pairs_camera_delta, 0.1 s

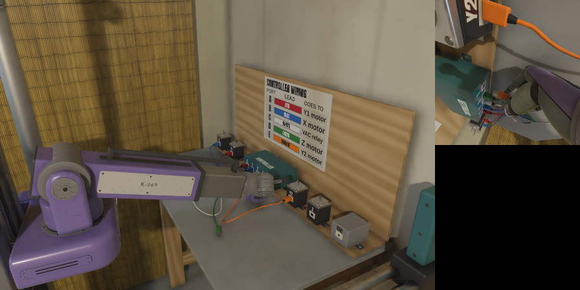R 162 159 1311, -4 -38 92, 0 92 38, 0, tips 15 38 122, 16 61 122, 7 33 70, -8 29 64, -17 31 56. Base. Camera 716, -4 -92 -39

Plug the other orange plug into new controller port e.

position x=+3 y=+2 z=+3 rotation rx=+0.3 ry=+0.1 rz=+0.3 grip=+1 thumb thumb_x=+3 thumb_y=+14 thumb_z=-6 index index_x=+3 index_y=-15 index_z=-4 middle middle_x=+0 middle_y=+0 middle_z=+0 ring ring_x=+0 ring_y=+0 ring_z=-1 little little_x=+1 little_y=+0 little_z=+0
